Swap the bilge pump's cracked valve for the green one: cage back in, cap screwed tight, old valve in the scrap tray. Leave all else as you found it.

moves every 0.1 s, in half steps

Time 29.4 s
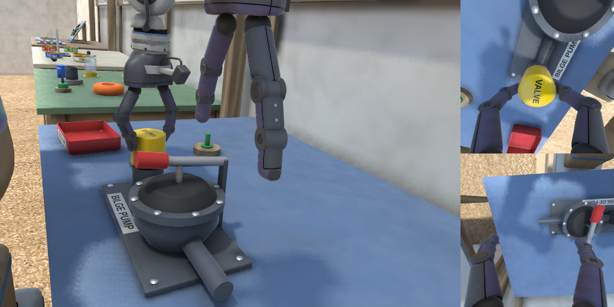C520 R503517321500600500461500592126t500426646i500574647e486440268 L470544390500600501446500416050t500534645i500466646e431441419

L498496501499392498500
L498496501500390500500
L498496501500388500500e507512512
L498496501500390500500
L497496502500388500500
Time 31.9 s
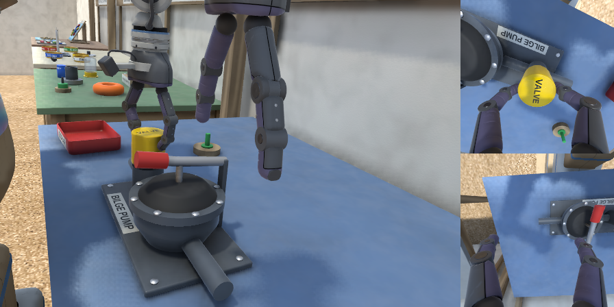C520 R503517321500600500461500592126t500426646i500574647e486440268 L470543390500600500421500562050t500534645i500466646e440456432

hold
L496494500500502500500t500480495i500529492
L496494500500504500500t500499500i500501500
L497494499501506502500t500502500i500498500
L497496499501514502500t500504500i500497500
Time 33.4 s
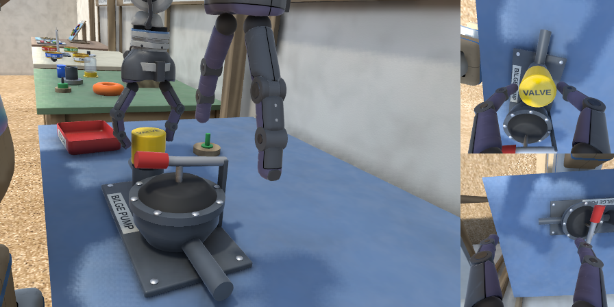C520 R503517321500600500461500592126t500426646i500574647e486440268 L470543390500600500575500567065t500541646i500459647e436449428

L498498501500610500500
L498498501500612500500e492484486
L496498500499612498500
L497496499499610498500
L498498501500612500500
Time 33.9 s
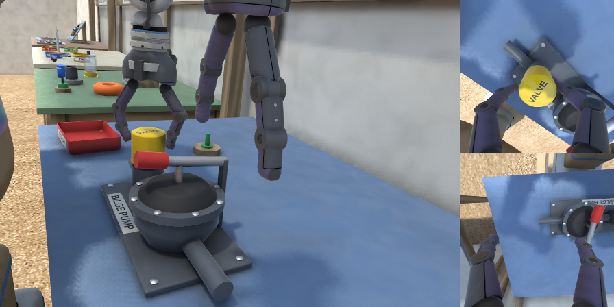C520 R503517321500600500461500592126t500426646i500574647e486440268 L470543390500600500596500473065t500541646i500459647e434445425

L498498501500610500500e491486482
L497498499500608500500
L496496500500612500500
L497498502500610500500
L498498501498610501500
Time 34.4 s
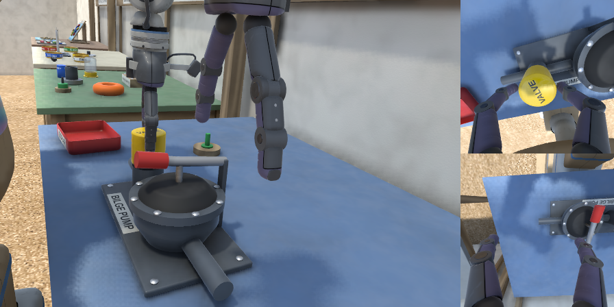C520 R503517321500600500461500592126t500426646i500574647e486440268 L470543390500600500520500402065t500541646i500459647e431442421

L498498501498608501500e494490483
L498498501499610498500e497496492
L496498500499610498500
L497498502500602500500
L498498501500566500500
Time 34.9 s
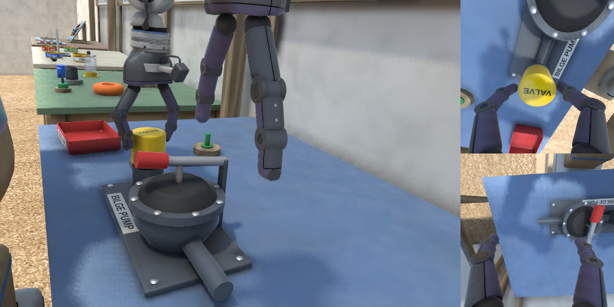C520 R503517321500600500461500592126t500426646i500574647e486440268 L470543390500600500432500427065t500541646i500459647e430440418

hold
L497496499500504500500
hold
hold
Lt500495500i500505500
hold
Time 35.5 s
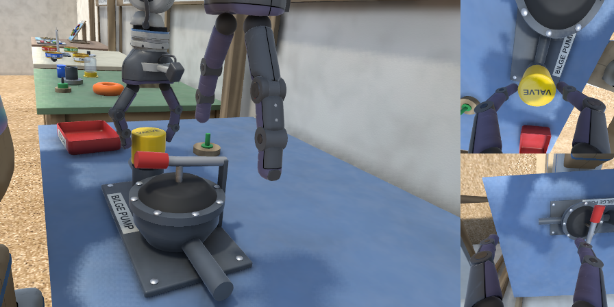C520 R503517321500600500461500592126t500426646i500574647e486440268 L470543390500600500428500430064t500540646i500460647e430440417

Lt500495500i500505500
Lt500495500i500505500
Lt500495500i500501500
Lt500487498i500520496
L498498501t500474492i500539486
Lt500464485i500553474
L498498501500494500500i500551475
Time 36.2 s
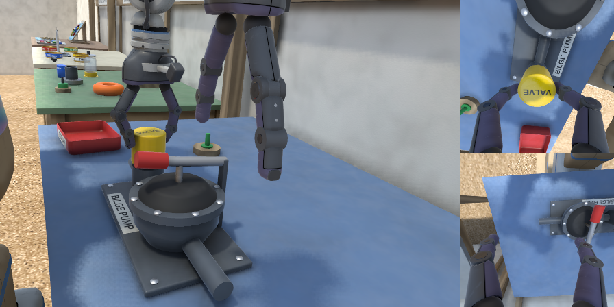C520 R503517321500600500461500592126t500426646i500574647e486440268 L470543390500600500428500430051t500534646i500466646e430440417

L498498501500456500500t500463485i500552474
L498496501500414500500
L498496501499394498500
L498496501502390499500
L497496502502392499500
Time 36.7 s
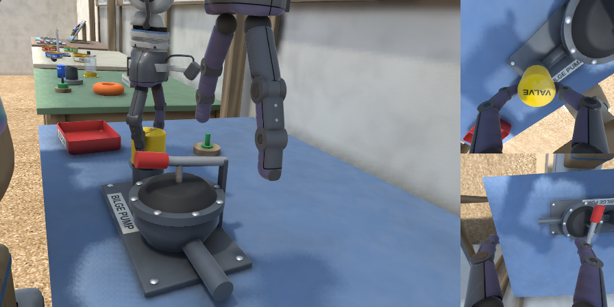C520 R503517321500600500461500592126t500426646i500574647e486440268 L470543389500600500482500402051t500533645i500466646e432442421

L498496504500392500500e508510514
L498496504500390500500
L497496502500388500500
L497496502500388500500
L495496503500390500500
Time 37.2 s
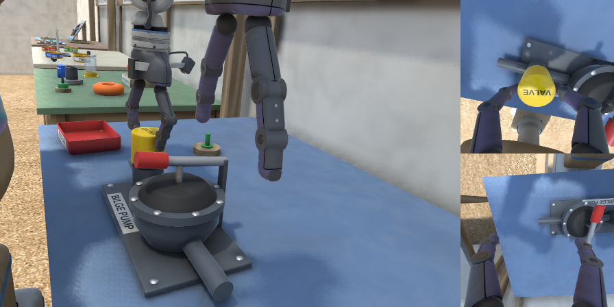C520 R503517321500600500461500592126t500426646i500574647e486440268 L470543389500600500572500431051t500533645i500466646e434446425

L495496503500388500500e507512507
L495496503501392502500
L495496503501392502500
L495496503500390500500
L494496501500388500500
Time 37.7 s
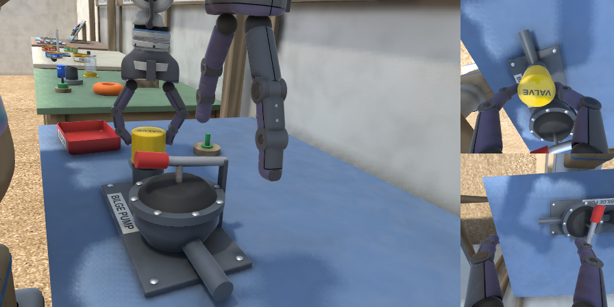C520 R503517321500600500461500592126t500426646i500574647e486440268 L470543390500600500597500523051t500533645i500466646e436449429

L494496501501388502500e508512505
L494496501501390502500
L494494501500392500500
L496494500500392500500
L494496499500392500500
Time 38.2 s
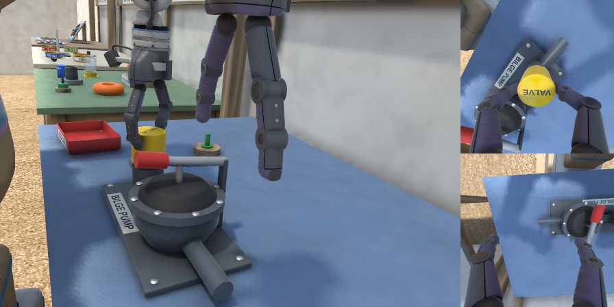C520 R503517321500600500461500592126t500426646i500574647e486440268 L470543390500600500523500597051t500533645i500465646e438453431

L494494499500390500500e508512505
L494494499500390500500
L494494499500390500500
L496494498500398500500e499498498
L497494499500434500500
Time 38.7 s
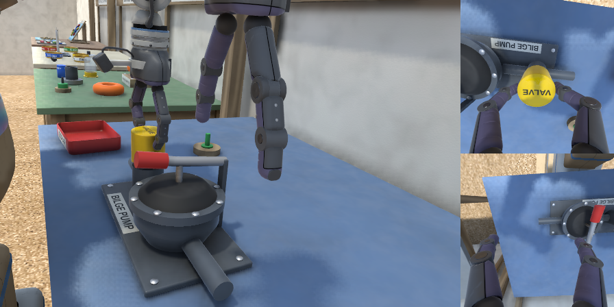C520 R503517321500600500461500592126t500426646i500574647e486440268 L470543390500600500432500574051t500533645i500465646e440456432

L497496499500472500500
R498498501
hold
L498496501
L497480499
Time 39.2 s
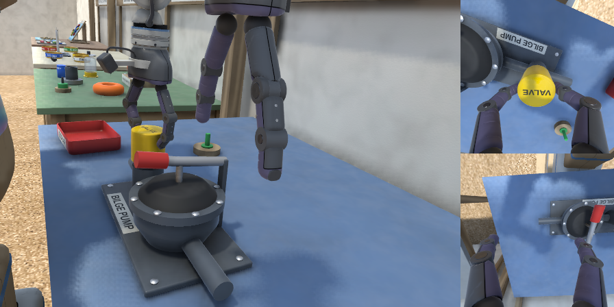C520 R503517321500600500461500592126t500426646i500574647e486440268 L470542390500600500424500565051t500533645i500465646e439455432

L497460499e483476496
L498440501e475464494
L501432506e473462491
L522442520e474464485
L544466536e487478482
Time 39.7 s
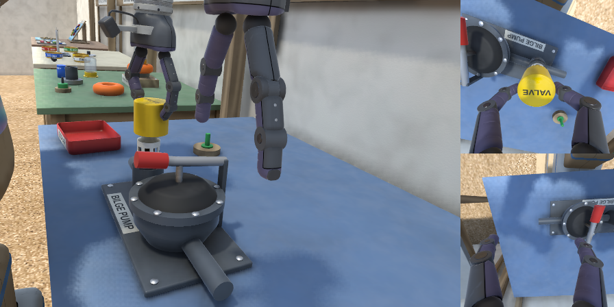C520 R503517321500600500461500592126t500426646i500574647e486440268 L472529391500600500424500565051t500533645i500465646e433447430

L563496552e508502486
L576524561e528524488
L575550559e542548495
L567572555e548560498
L551588544
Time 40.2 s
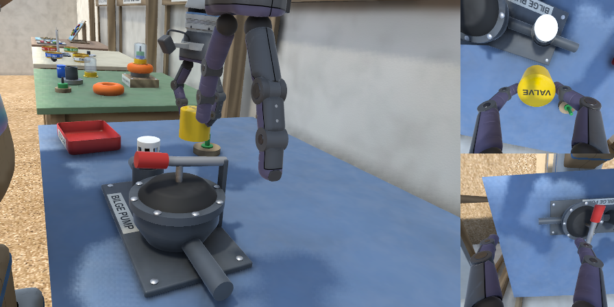C520 R503517321500600500461500592126t500426646i500574647e486440268 L490537406499600500424500565051t500533645i500465646e440454427

L537598533
L519590519
L508578509
L501554502
L497536499
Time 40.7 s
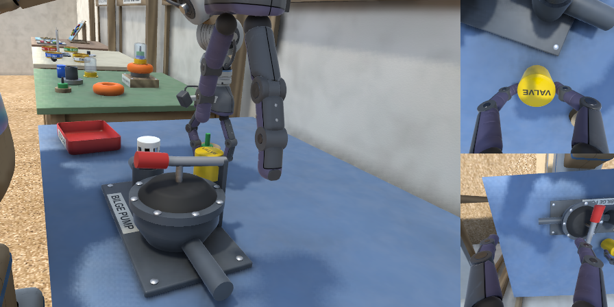C520 R503517321500600500461500592126t500426646i500574647e486440268 L496557411499600500424499565051t500533645i500465646e447468429

hold
L496504500
hold
hold
L497498499500502500500t500472491i500542484
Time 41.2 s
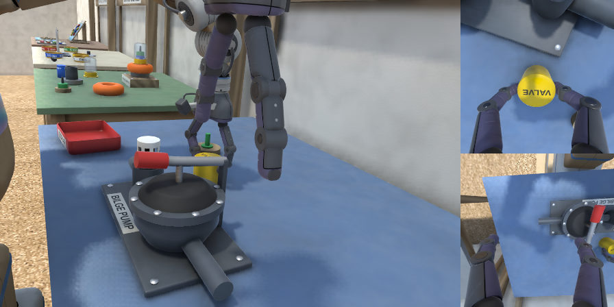C520 R503517321500600500461500592126t500426646i500574647e486440268 L496561411500600500424500565051t500533645i500465646e448469429

L497498499500506500500t500490498i500516497
L497498499500506500500t500501500i500499500
L497498499500506500500t500503500i500497500
L498496501t500504500i500496500
L497492502t500507500i500494500
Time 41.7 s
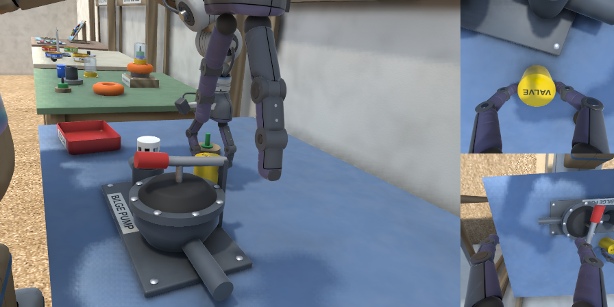C520 R503517321500600500461500592126t500426646i500574647e486440268 L496561410500600500427500568058t500537645i500462646e448469429

L496478500
L494460499i500498500
L492438495500498500500
L485422491e479454489
L463416474500498500500e470442493
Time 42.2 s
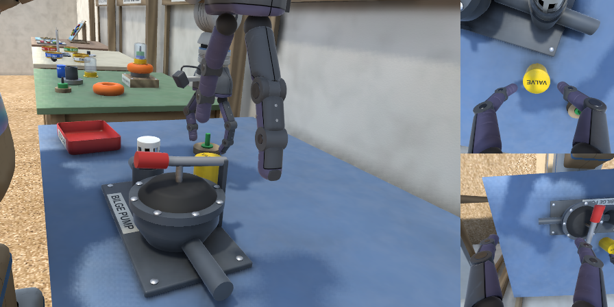C520 R503517321500600500461500592126t500426646i500574647e486440268 L494547409500600500426500568067t500543645i500458646e444461428

L441422459
L426436445500496500500
L417452439
L418474440
L427494447499498503500e491490501
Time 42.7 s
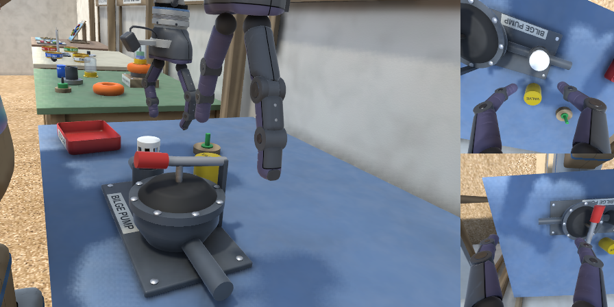C520 R503517321500600500461500592126t500426646i500574647e486440268 L475534394501600501425500566067t500543645i500458646e436450431

L447522460e504506500
L469542477
L485548491
L493542497498498501500
L497524499
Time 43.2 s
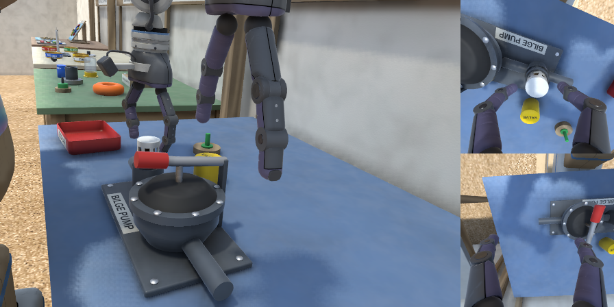C520 R503517321500600500461500592126t500426646i500574647e486440268 L470544390500600500424500565067t500543645i500458646e439454431

L496508500
hold
hold
Lt500495500i500505500
hold
Lt500495500i500505500
